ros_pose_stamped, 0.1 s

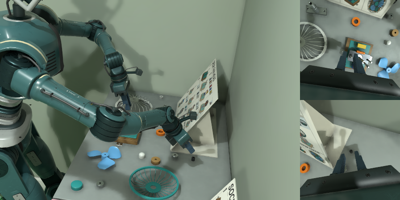R 636 -117 69, 57 20 -79, 34 -94 0, 29. L 418 120 118, 31 -7 -95, -22 -97 0, 21. Base. Camera 273 -1269 882, 15 87 -46, 99 -13 8
right_pose: {position: {x: 0.6362, y: -0.1170, z: 0.0686}, orientation: {x: -0.933, y: -0.162, z: -0.316, w: 0.055}}
right_gripper: {position: 0.0292}
left_pose: {position: {x: 0.4184, y: 0.1204, z: 0.1184}, orientation: {x: 0.981, y: -0.111, z: 0.160, w: 0.017}}
left_gripper: {position: 0.0208}
base: {forward: 0.0000, left: 0.0000, turn_left: 0.000}

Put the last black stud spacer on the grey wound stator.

right_pose: {position: {x: 0.6602, y: -0.1100, z: 0.0561}, orientation: {x: -0.920, y: -0.165, z: -0.349, w: 0.060}}
left_pose: {position: {x: 0.4493, y: 0.1423, z: 0.1354}, orientation: {x: 0.986, y: -0.043, z: 0.161, w: 0.006}}
base: {forward: -0.0001, left: 0.0001, turn_left: 0.000}
